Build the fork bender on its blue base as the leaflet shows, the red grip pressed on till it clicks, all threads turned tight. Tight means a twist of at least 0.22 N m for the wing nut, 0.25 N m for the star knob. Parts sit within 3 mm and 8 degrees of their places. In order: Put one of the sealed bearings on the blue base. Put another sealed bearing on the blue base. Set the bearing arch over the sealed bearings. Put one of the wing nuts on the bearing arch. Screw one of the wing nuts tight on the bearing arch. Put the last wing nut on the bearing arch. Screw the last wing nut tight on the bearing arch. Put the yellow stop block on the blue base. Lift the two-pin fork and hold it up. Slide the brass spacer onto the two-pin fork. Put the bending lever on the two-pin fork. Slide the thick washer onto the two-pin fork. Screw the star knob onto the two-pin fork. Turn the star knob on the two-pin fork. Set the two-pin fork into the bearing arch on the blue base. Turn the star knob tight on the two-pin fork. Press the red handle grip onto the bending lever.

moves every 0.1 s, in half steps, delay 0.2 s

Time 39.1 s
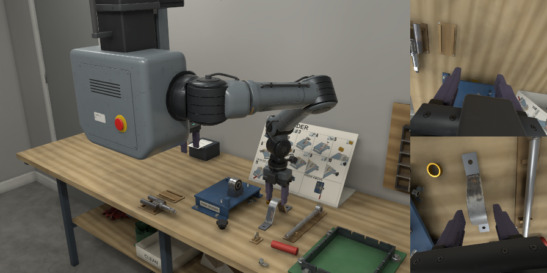C520 R562687592500600500578500437052e578572536 L479660659500600500566500575063e412562666

hold
hold
hold
hold
hold
hold
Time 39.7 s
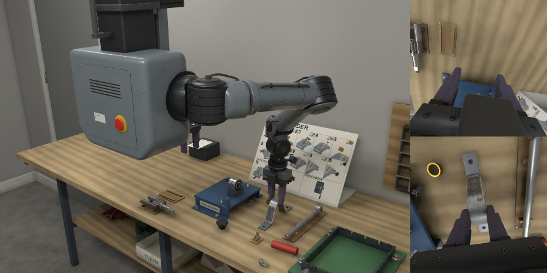C520 R562687592500600500578500437030e578572536 L479660659500600500566500575063e412562666

hold
R495468503
R489434508
R478412523
R466402529500502500500
R459400533
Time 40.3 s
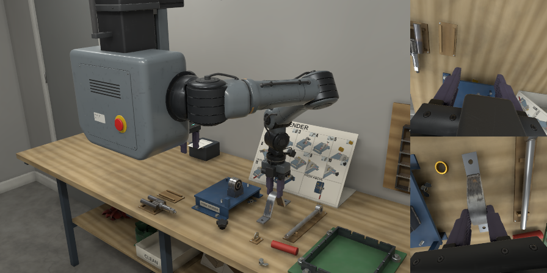C520 R560679593500600500578500437030e578569536 L479660659500600500566500575063e412562666

R458406536500502500500
R451422540500502500500e478458535
R442440544e470468545
R431464553500502500500e464486555
R423486559e452500568
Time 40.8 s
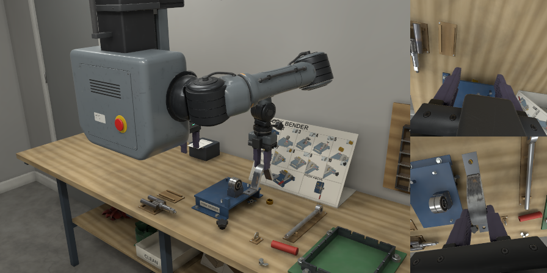C520 R547655603500600499577500436030e575556541 L479660659500600500566500575063e412562666

R423506559e450508567
R429522554502502499500e448522564
R450544538e461530546
R471562522
R490564507
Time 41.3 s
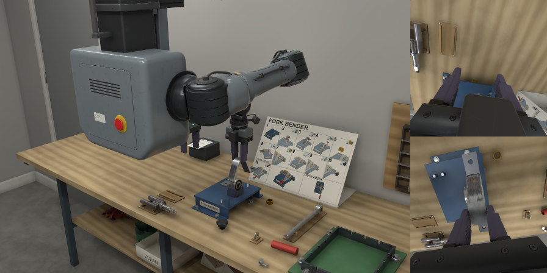C520 R527656618500600500576500434030e562557558 L479660659500600500566500575063e412562666

R499552503
R503530501
hold
hold
hold
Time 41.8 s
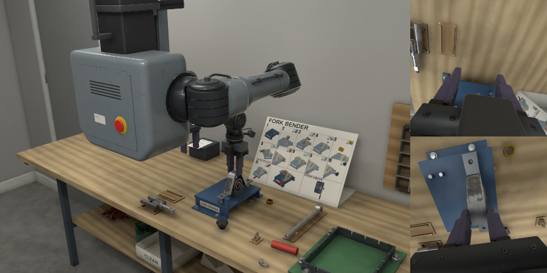C520 R525670619500600500575500434030e558567563 L479660659500600500566500575063e412563666

hold
R501504502498502501500
R502510504
R501512502
R501510502
R500506500
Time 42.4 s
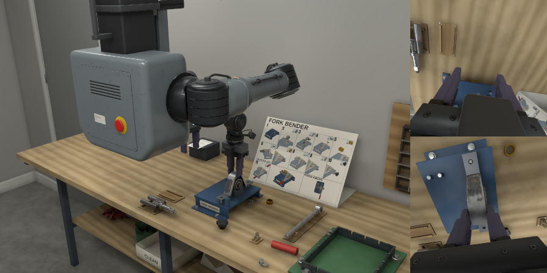C520 R525672620500600499575500434030e557568564 L479660659500600500566500575063e412563666

hold
hold
hold
R501502502
R501506502
R500508500
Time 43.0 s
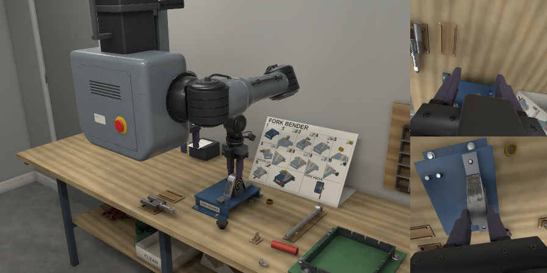C520 R525673620500600499575500434030e557569564 L479660659500600500566500575063e412563666

R500506500
hold
hold
R500502500500500500512
hold
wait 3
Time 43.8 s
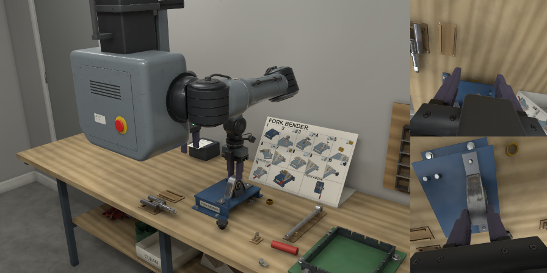C520 R525675620500600500575500434030e556570564 L479660659500600500566500575063e412563666

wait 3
R500500500
hold
hold
R501476493
R503454480500502500514
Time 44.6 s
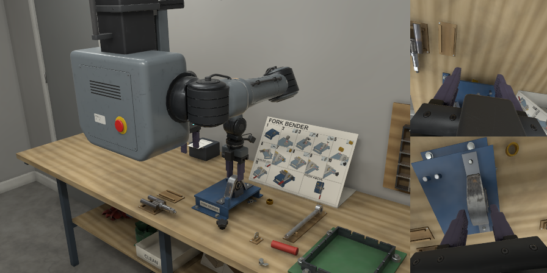C520 R525676620500600500575500434042e556570564 L479660659500600500566500575063e412563666

R511460449500506500500
R515480413500510500500
R517500396500512500500e559494432
R516514394498512501500e551500434
R515522397498512501500
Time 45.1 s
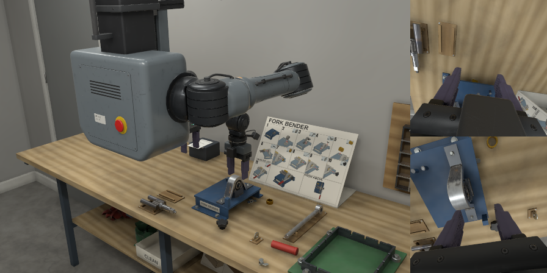C520 R528668606500600500571500430056e565566556 L479660659500600500566500575063e412563666

R514528399500512500500
R516530398500512500500
R516528398500512500500
R515528397498512501500
R516530398498512501500e528516417
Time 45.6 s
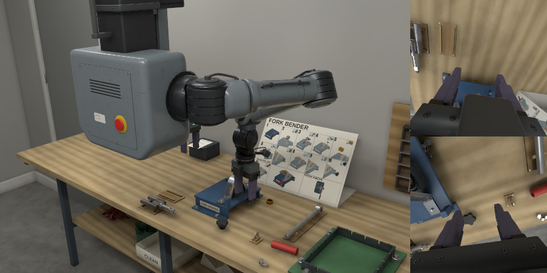C520 R532675578500600500562500422056e578568537 L479660659500600500566500575063e412562666

R516530398500512500500e524514413
R516530398500512500500e519524399
R516528398500512500500e512532382
R514528399500512500500e501536370
R515530401500512500500e490530367
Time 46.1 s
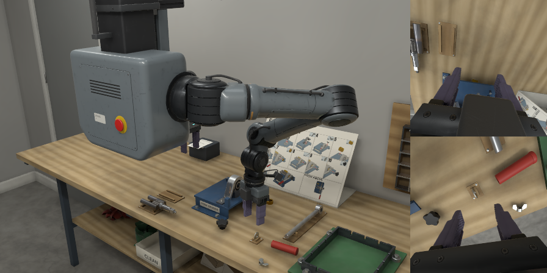C520 R537683549500600500553500415056e585574512 L479660659500600500566500575063e412563666

R514532407500510500500e482520372
R512536425500508500500e478516399
R509538450500506500500
R506526477
R502508495
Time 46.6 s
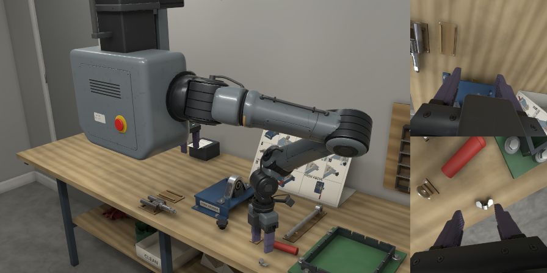C520 R540692525500600500545500410056e582581479 L479660659500600500566500575063e412562666

hold
hold
R499526498
R499550498500502500500
R500550500
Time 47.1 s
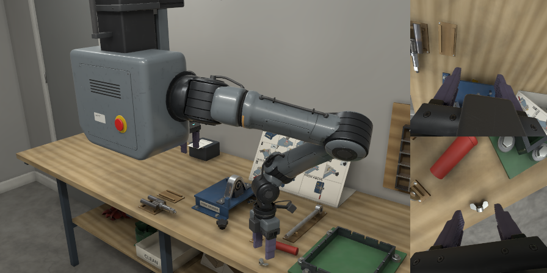C520 R541695524500600500544500410056e581582475 L479660659500600500566500575063e412562666

R501536502
R500520500
hold
hold
R500498500500500500470
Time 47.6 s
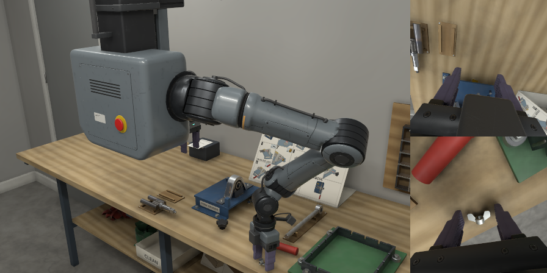C520 R541705523500600500543500410056e581587479 L479660659500600500566500575063e412562666

hold
hold
hold
hold
hold
hold
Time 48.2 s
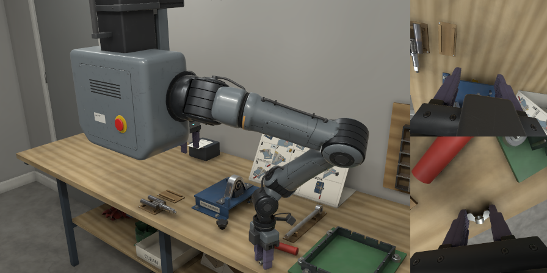C520 R541704523500600500543500410038e581587479 L479660659500600500566500575063e412562666

hold
R497474511504492503500
R490450528507480505500 L503498496499496498460
R483446552512462510500 L512494476492476493460
R475454572516448512500 L519488456484456486460
R470456584520442512500e513484536 L524484447478448484500
R469456587523440513500 L526482443475446484461
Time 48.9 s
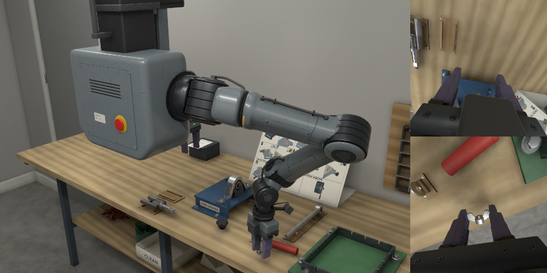C520 R539696530495600505557507418038e581584478 L481659657502600497560501580063e411563666

R471454586524440510500 L526482443475446486500
R470454584527442508500 L525484444471448488500
R470454584531444506500 L525484444469450489500
R472454583531444506500 L525482444468450492500
R472454583533446503500 L525480446465450494500
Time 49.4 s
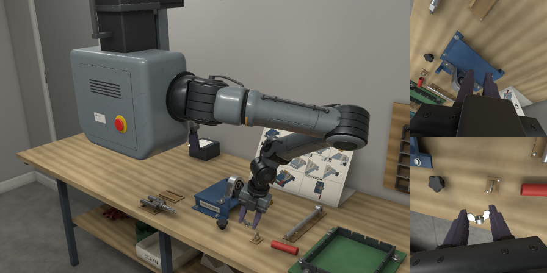C520 R530684553479596519590527465038e584580488 L488655642521596481514516598020e403568666

R471454586535446502500e505490538 L525480446463450495500
R470454584537446501500e504488541 L525482444462452497500
R472452583540448499500e502490538 L525482444461454498500
R472452583541450496500 L524482447457456500500
R471454581543452495500 L523486449458460502500e484520495
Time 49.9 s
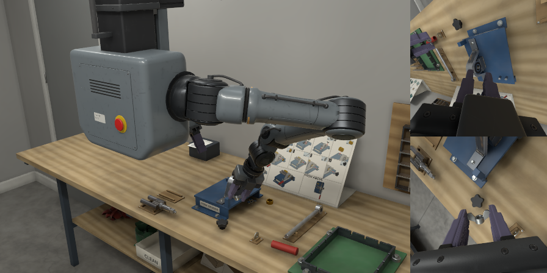C520 R522671576463587532592531524038e585578498 L494650627539585466472547584020e396574665

R472456579545454494500 L527494454464466501500e498520496
R473462573542458494500 L530504455473476501500
R472482562531470495500 L531522456485488501500
R471502552517484498500 L531534465
R481506528506494499500 L519526481
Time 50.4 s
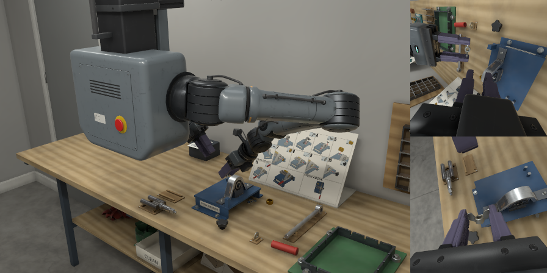C520 R514659598449574544571507570038e585577508 L502647613552572454447570549020e395581663

hold
R500500500
hold
L502502499500500500494
L509516491
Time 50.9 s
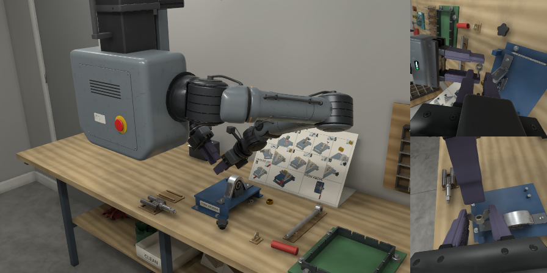C520 R510659605446571546566501575038e584579515 L506652608553571453447571546020e400585663

L516528483500498500500
L519528481
L518522486
L510512493
hold
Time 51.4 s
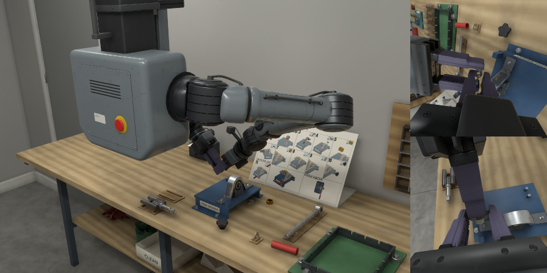C520 R510659605447571546566501575038e584579515 L510657605553571454446571546014e404588663

hold
L497500499500500500486
hold
L500500500
hold
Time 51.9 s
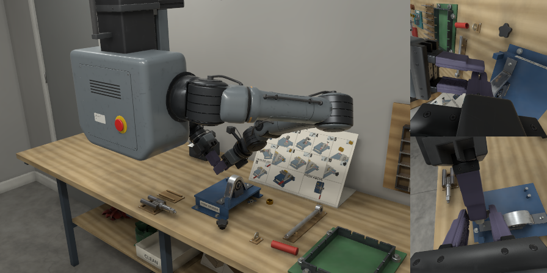C520 R510659605446571546566501575038e584579515 L510658604553571454446571546003e405589663

hold
hold
R500500500500500500514
hold
hold
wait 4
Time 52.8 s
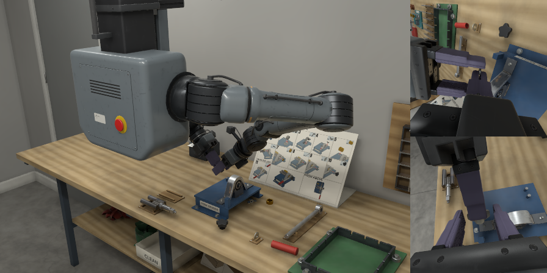C520 R510659605446571546566501575052e584579515 L510658604553571454446571546002e405589663

hold
R516480487
R534464471499500498500
R556468452491500487500
R569484438481500476500e508446464 L503502501499498503500
R577496432473500471500e506442477 L511504512491480516500
R583504426469500467500e502446487 L520506521483462532500
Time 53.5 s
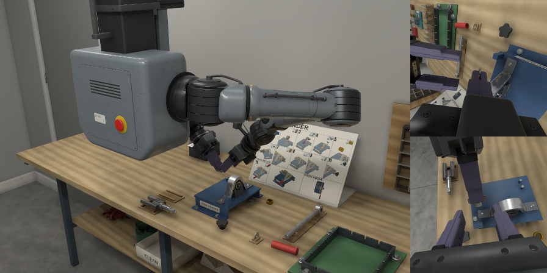C520 R519653597451576543566500575052e586574507 L510658604553571454446571546002e405589662

R587506424467500463500 L525506525479456538500
R588506426469500462500 L525506525480454540500
R587508424467500463500 L522510525482452539500
R584504424468500465500e497460511 L524508524483450536500
R574502436472500469500e496468514 L525506525485448535500
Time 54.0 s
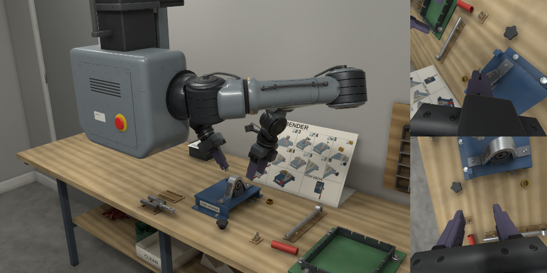C520 R542654577479596519566500575052e586560503 L516660610546579460416554509002e414589662

R558500451478500475500 L525506525487448534500
R531500472487500484500 L523506526486446533500
L523506526487446532500e545494492
L522508525489446531500e549492490
L524506524491444530500
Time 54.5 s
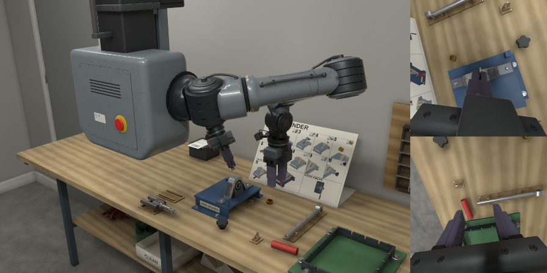C520 R556654564500600501566500575052e585554505 L522662617537587468412522459002e426589661

L521506523491444530500
L518506522493442529500
L522506525493442526500
L525508525495442525500
L526508527497442524500
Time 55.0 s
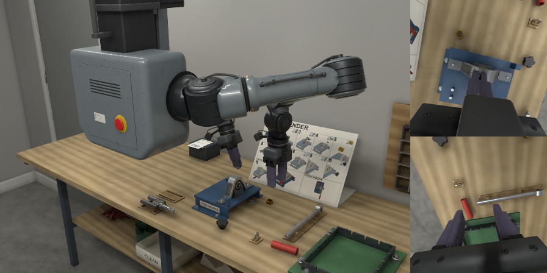C520 R556654564501600500566500575052e585554505 L528664624526594477444496418002e438589657

R502500499 L526512527499440523500e556482477
L523518526501440522500e553478476
L520520521501440520500e548482475
L516524517503438519500e544488472
L513528516503438519500e546496467
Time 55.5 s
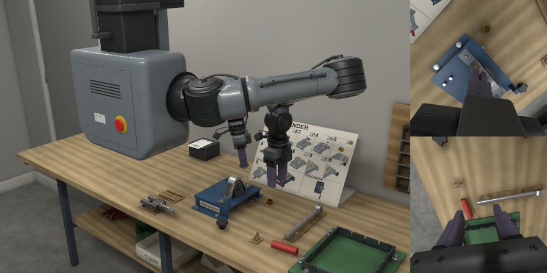C520 R557654564501600500566500575052e585554505 L535668631515598487499487401002e453586651

L510530515504438516500
L507530512506440515500e538508464
L506532511508440514500e540504461
L507532510508446511500e537508460
L506542506506466506500
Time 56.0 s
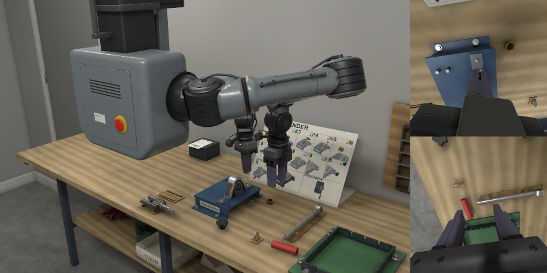C520 R556654564500600500566500575052e585554505 L538676635504600496556495417002e464586642

L502548504
L501532502
hold
L501500502
hold
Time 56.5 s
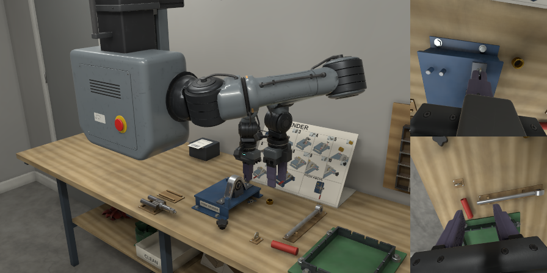C520 R556654564500600500566500575052e585554505 L539685636500600499572500430002e471590634

L500502500500492500500
L500506500501456502500
L500510500501424502500
R500500500 L499510498500444500500
L500510500502480499500
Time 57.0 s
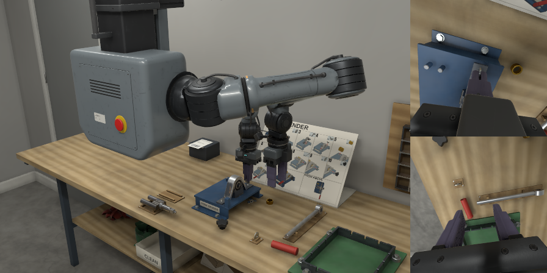C520 R556654564500600500566499575052e585554505 L539686636500600500586500448002e471591633

hold
hold
L500502500500550500500
L500502500500600500500
L500502500500618500500e507474505
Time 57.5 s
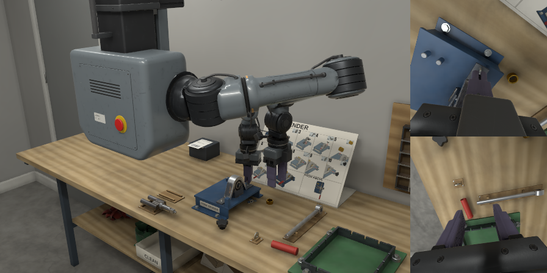C520 R556654564500600500566500575052e585554505 L539687636500600500591500460002e471593632

L500502500500620500500
L500502500500620500500
L500502500501618502500
L500502500501618502500
L500502500500620500500e511470499
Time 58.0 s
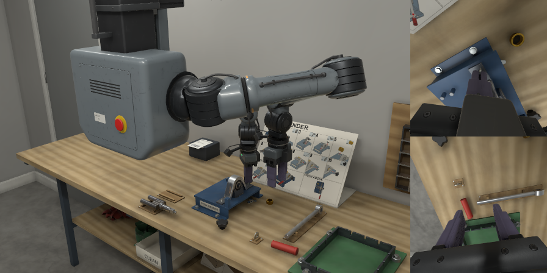C520 R556654564500600500566500575052e585554505 L539687636500600500505500400002e472588634

L500502500500620500500
L500502500502618499500
L500502500502618499500
L500502500502618499500
L500502500500618500500e506484494
